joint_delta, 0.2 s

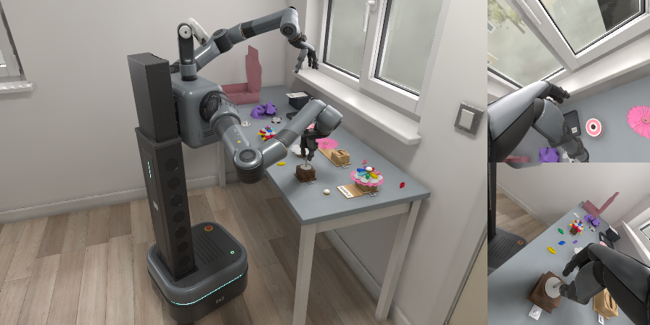R joints -35 67 45 127 114 -87 -55, 342 -400 99, -1 0 -100, 33 94 -1, 6, tips 17 30 123, 25 62 125, 6 44 75, -13 40 66. L joints 115 28 -71 59 -100 88 -125, 596 -113 349, 0 0 -100, -100 0 0, 96, tips 17 13 122, 29 -106 123, 6 -107 125, -18 -107 121. Torso joints 530. Base. Camera -576 -1232 757, 51 71 -49, 81 -59 -1

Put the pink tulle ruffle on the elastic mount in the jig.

R539539479485514510528501t500500500i500500500m500500500r500500500 L500500500499500500499500 B500500500
